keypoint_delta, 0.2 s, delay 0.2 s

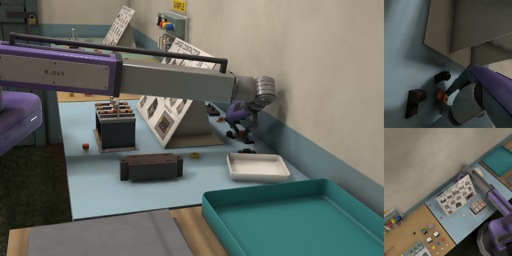R 189 465 1304, 36 77 52, -87 9 48, 0, tips 16 36 121, 16 64 123, 6 33 78, -8 29 71, -16 30 62. Base. Camera 479, 2 34 94, 100 -5 0

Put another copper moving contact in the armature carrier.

R498462499503499499496500503t500506499i501494499m500500497r500500496l500501499 B500500500
